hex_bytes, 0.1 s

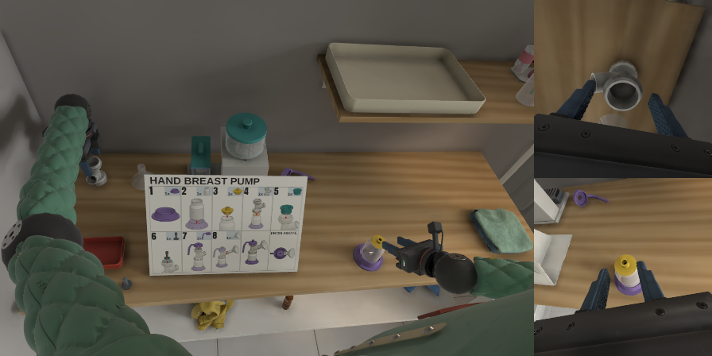R 459 858 511, -27 65 71, 93 0 36, 40. L -431 927 773, 1 100 0, -2 0 100, 79. Base. Camera 1014, 10 77 63, 99 -12 0

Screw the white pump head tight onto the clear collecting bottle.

800800800800800800A33800800800800800800A59800800800
